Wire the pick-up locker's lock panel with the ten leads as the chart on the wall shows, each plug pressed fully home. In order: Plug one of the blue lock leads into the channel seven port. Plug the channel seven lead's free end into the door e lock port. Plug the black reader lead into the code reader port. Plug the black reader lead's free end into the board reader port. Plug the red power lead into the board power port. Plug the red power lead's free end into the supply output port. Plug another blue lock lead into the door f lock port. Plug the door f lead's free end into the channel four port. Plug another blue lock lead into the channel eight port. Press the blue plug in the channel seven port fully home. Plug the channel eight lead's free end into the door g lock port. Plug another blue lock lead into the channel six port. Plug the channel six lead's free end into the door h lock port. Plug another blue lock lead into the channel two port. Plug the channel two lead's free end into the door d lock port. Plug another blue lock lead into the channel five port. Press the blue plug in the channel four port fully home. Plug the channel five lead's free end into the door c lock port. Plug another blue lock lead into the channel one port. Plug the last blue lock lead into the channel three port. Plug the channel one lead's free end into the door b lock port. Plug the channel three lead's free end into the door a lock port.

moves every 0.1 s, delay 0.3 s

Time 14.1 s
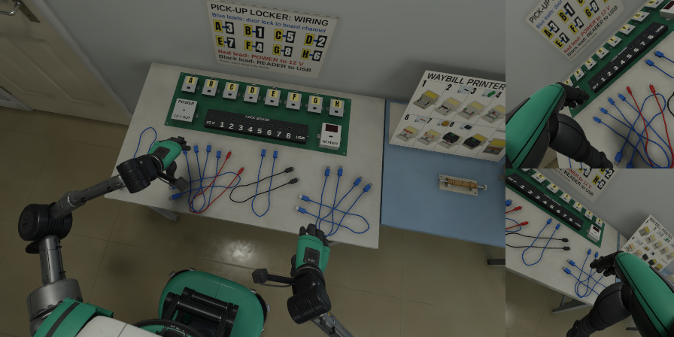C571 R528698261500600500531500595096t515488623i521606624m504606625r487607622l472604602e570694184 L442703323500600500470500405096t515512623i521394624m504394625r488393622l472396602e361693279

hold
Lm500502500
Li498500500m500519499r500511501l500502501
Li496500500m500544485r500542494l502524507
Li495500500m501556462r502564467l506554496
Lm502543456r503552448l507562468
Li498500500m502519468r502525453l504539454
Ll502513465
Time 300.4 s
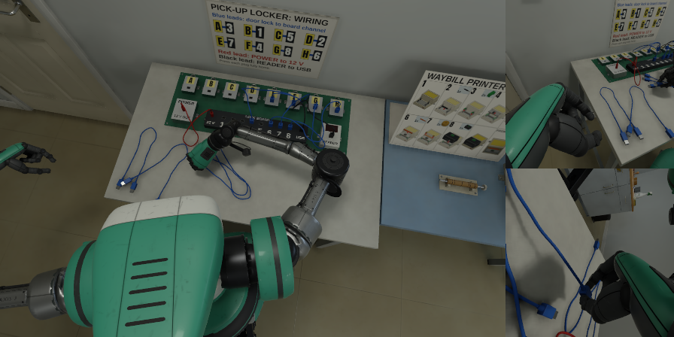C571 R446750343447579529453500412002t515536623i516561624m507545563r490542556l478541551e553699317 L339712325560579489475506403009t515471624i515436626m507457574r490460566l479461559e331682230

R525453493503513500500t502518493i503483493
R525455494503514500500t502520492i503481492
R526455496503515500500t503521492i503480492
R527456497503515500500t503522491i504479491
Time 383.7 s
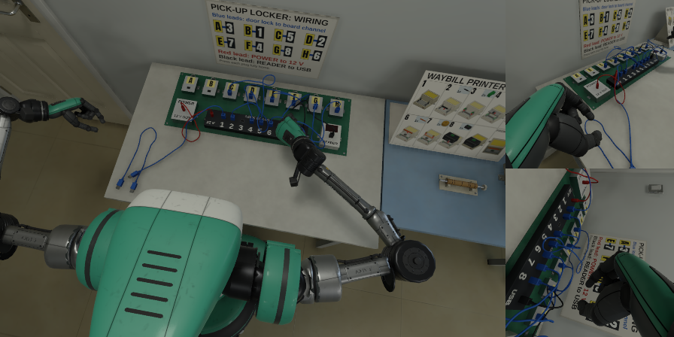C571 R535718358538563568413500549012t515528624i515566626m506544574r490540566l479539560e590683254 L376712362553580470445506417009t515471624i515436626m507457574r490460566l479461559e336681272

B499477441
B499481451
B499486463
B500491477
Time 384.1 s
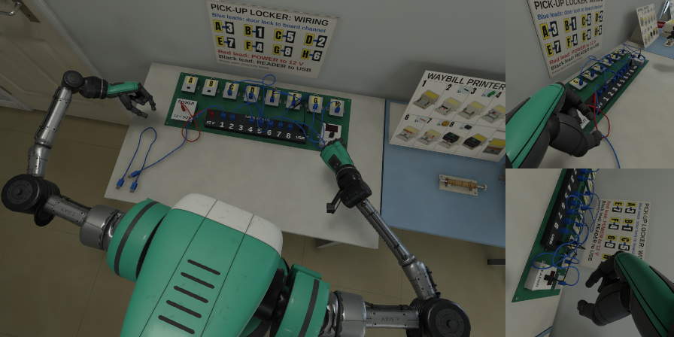C571 R573718334552563558426499568012t515528624i515566626m506544574r490540566l479539560e603683217 L419712374545580459427505431009t515471624i515436626m507457574r490460566l479461559e362681298

B500496490
hold
hold
R499499500
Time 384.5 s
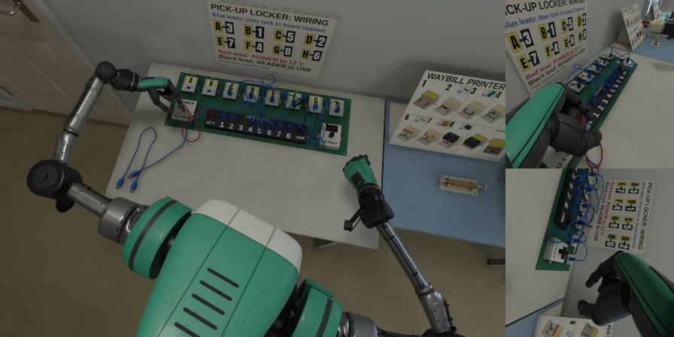C571 R584718325556563554432499573012t515528624i515566626m506544574r490540566l479539560e605683205 L433712376541580456422505437009t515471624i515436626m507457574r490460566l479461559e371681304

hold
hold
hold
hold
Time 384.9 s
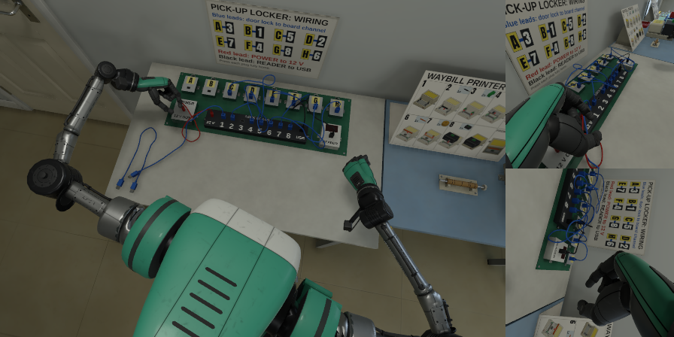C571 R583718325557563553432500573012t515528624i515566626m506544574r490540566l479539560e605683205 L433712376542580456422506437009t515471624i515436626m507457574r490460566l479461559e370681304

R504498489500500503500 L494501495496499504500t500503501i500497500
R510497478500500508500 L488503490492497509500t500505501i500494500
R515495467499500513500 L483504484488495514500t500505500
R517495461499500518500 L481505482485494518500
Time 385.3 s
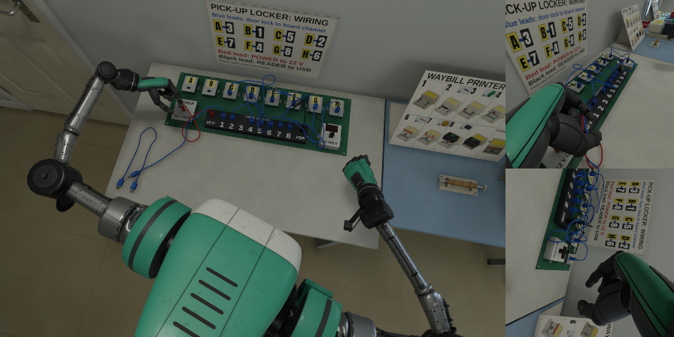C571 R584718324556564553432499573012t515528624i515566626m506544574r490540566l479539560e605683203 L432712376540579454423503437010t515471624i515436626m507457574r490460566l479461559e370681304

R519495458498501522500 L480507483482492522500
R521495457497502525500 L480507484482491525500
R521495458496502527500 L481507484483489528500
R521495459495502528500e481511473 L482507483484489529500
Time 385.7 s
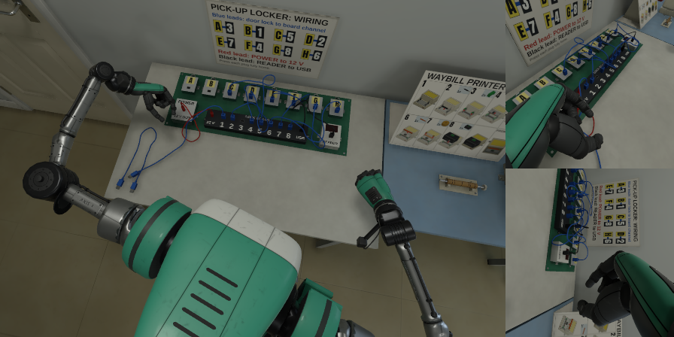C571 R590717309540576552434484574012t515528624i515566626m506544574r490540566l479539560e598686184 L424714368526576441432472433017t515476624i515430626m506457574r490460566l479461559e370679302

R520495460494503528500e484511480 L482507483486488530500
R520496461493504528500e488509487 L483507484489488531500
R520495461491504528500 L483507485492489533500
R519497461490503527500 L484508485494490532500
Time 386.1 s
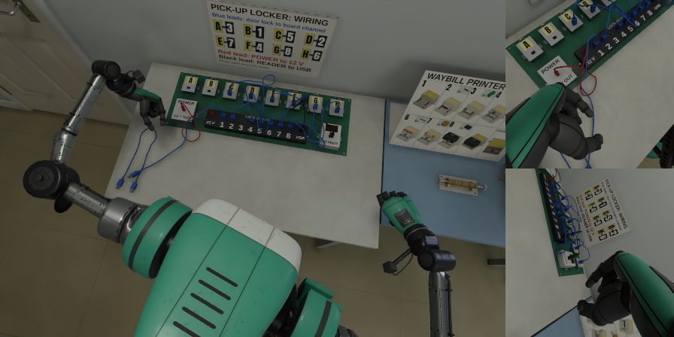C571 R597715292510589545447466578012t515528624i515566626m506544574r490540566l479539560e590691172 L415717361509568427462434435017t515476624i515430626m506457574r490460566l479461559e370679303

R516497466490503522500 L486507487496491528500
R514498471491502518500 L488506489499493524500
R512498474492502516500 L489506490500495522500e502495502
R514498471491502516500 L488509488502495524500e501487499
